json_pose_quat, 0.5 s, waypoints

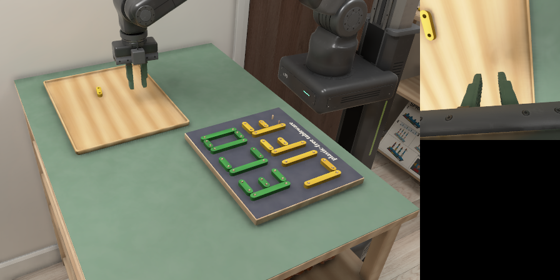R 688 -14 67, 0 0 -100, -100 3 0, 24. Base. Camera 932 1029 654, -33 -74 -59, -92 39 3
{"arm": {"position": [0.688, -0.014, 0.067], "rotation": [0.001, 0.696, -0.718, -0.002], "gripper": 0.024}, "base": [0.000, 0.000, 0.000]}

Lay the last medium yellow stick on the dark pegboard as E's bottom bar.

{"arm": {"position": [0.782, -0.102, 0.050], "rotation": [0.001, 0.676, -0.737, 0.001]}}
